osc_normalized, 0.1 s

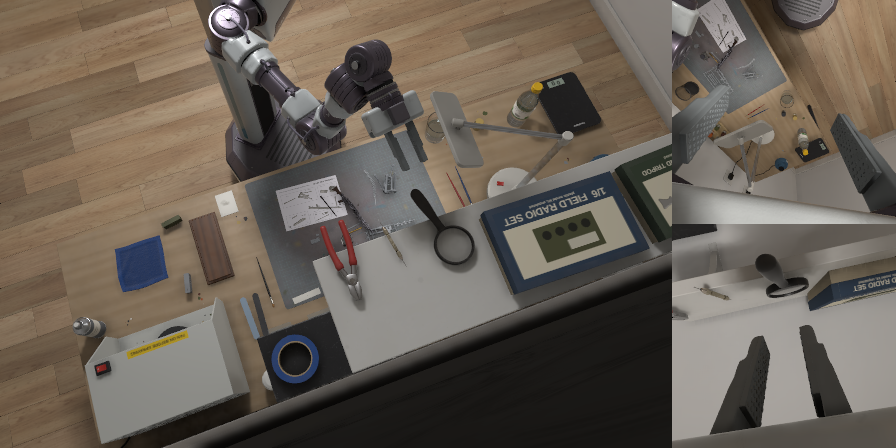R 653 -430 1420, 73 -54 -42, 60 80 -1, 31. L 371 -74 1496, 0 0 -100, 0 100 0, 104. Camera 683 -873 2376, -12 26 -96, 91 42 0

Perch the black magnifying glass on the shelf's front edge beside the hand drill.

done
